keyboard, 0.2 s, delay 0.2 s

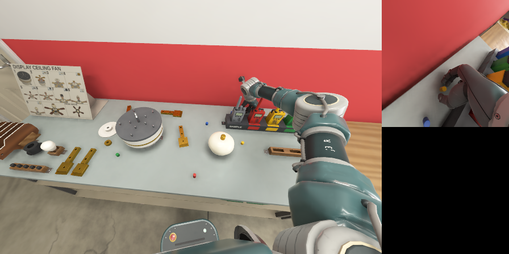R 339 561 601, -23 97 8, 95 20 25, 27, tips 15 26 124, 23 68 126, 6 67 125, -10 40 66, -21 39 60. Base. Head -9 50. Camera 1383, 0 77 64, 100 0 0

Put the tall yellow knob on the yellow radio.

> x2 thumb 0 3 0 index 1 -4 1 middle 0 -2 0
